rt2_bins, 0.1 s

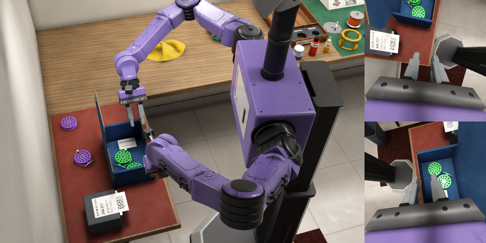R 473 -150 193, -14 59 -80, 98 21 -1, 28. L 408 104 245, 6 -34 -94, -98 -20 1, 28. Base. Camera 428 930 1429, -7 -65 -75, -100 8 3

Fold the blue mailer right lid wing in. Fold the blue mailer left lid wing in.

0 132 124 130 132 129 124 179 134 126 128 128 128 128 178 128 128 128
